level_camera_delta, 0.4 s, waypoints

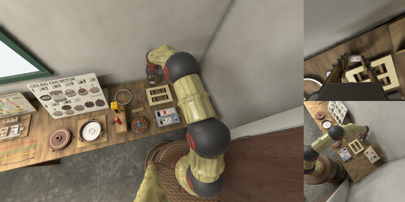R 5 858 578, 0 100 0, 99 0 -15, 43. Camera 907, 0 91 42, 100 0 0

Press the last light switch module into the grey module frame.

R508437452500466500490
